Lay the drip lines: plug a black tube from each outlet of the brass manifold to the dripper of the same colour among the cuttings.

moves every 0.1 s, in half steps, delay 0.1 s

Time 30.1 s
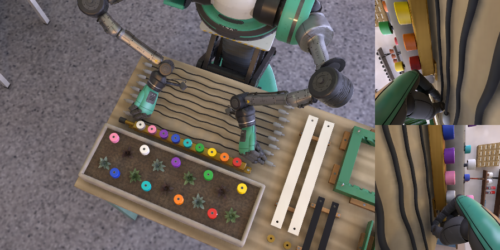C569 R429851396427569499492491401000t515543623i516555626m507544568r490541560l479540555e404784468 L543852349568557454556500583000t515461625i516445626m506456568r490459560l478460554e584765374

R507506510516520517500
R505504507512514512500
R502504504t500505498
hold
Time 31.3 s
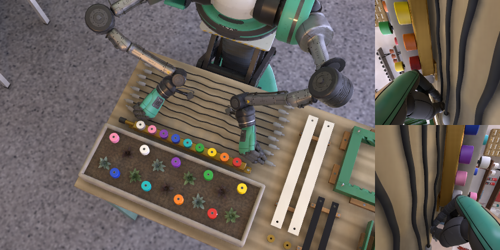C569 R430851399420558519477499403000t515538624i516557625m507543571r490541562l479539557e410787456 L543852349568557454556500583000t515461625i516445626m506456568r490459560l478460554e584765374

Rm500500502
Rm500501502r500500501
R500496500
R500478500
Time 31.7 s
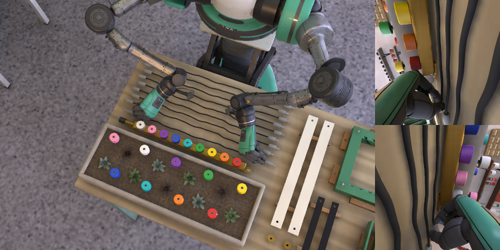C569 R431851399420558519477499403005t515533624i515562625m507543574r490540566l479539560e410787456 L543852349568557454556500583000t515461625i516445626m506456568r490459560l478460554e584765374

R500462500e497476503
R499454498i500499500
R499458498i500498500
R500476500
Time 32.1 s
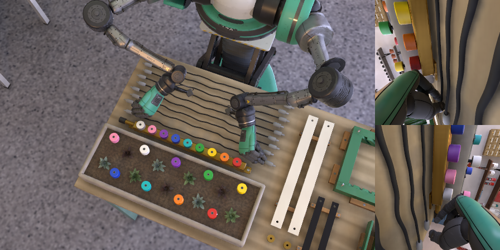C569 R430844399420558518477500403006t515532624i515563626m507544575r490540566l479539560e409783457 L543852349568557454556500583000t515461625i516445626m506456568r490459560l478460554e584765374

hold
hold
R498518495492504497500
R495534489485508491500
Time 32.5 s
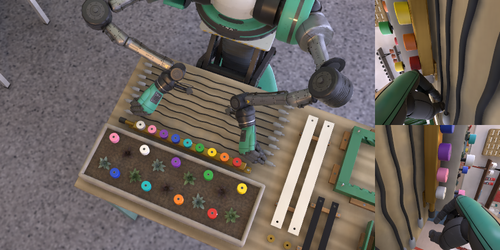C569 R430841399420558519477500403006t515532624i515562626m507544575r490540566l479539560e408782458 L543852349568557454556500583000t515461625i516445626m506456568r490459560l478460554e584765374

R496538491483508490500
R496534495485506491500
R497528499491504495500
R499522498t500503500i501496500
